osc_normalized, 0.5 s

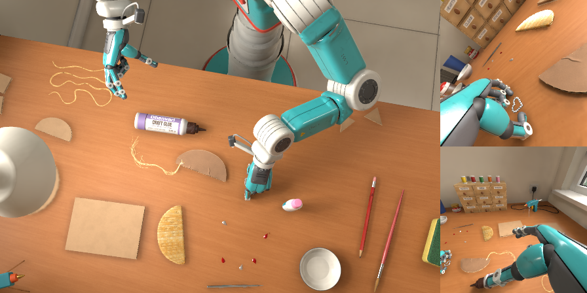R 361 92 967, -19 73 -65, 98 19 -8, 63, tips 10 -8 81, 16 69 82, 4 70 83, -7 26 44, -14 25 40. L 281 334 748, 11 -12 -99, -66 -75 1, 18, tips 10 -11 71, 11 -50 72, 4 -29 49, -7 -26 44, -14 -26 39. Camera 398 400 1701, -12 -17 -98, -82 57 0

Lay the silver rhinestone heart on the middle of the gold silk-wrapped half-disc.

[0.000, 0.000, 0.000, 0.000, 0.000, 0.000, -1.00, 0.000, 0.000, 0.000, 0.000, 0.000, 0.000, 0.000, 0.000, 0.000, 0.000, 0.000, 0.000, 0.000, 0.000, 0.000, 0.000, 0.000, 0.000, 0.000, 0.000, 0.000, 0.71, 0.007, -0.036, 0.004, 0.001, 0.044, 0.000, 0.000, 0.000, 0.000, 0.000, 0.000, 0.000, 0.000, 0.000, 0.000]
